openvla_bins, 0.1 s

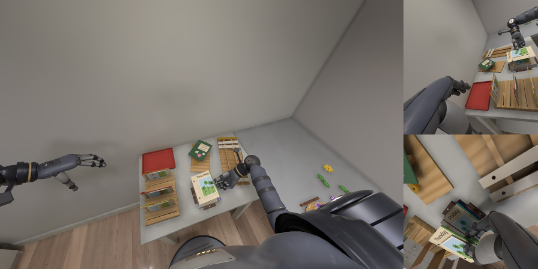R 59 249 695, -94 30 -14, 10 65 75, 0, tips 14 39 124, 24 53 125, 6 55 125, -10 43 56, -22 42 51. L -435 159 519, 23 60 77, -64 69 -35, 96, tips 15 12 123, 21 -106 124, 4 -106 125, -13 -107 122, -28 -104 102. Base. Camera 771, 0 -68 -74

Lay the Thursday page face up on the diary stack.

128 129 130 124 129 130 0 128 128 128 128 128 128 128 128 128 128 128 128 128 128 128 128 128 128 128 128 128 255 128 128 128 128 128 128 128 128 128 128 128 128 128 128 128 128 128 128
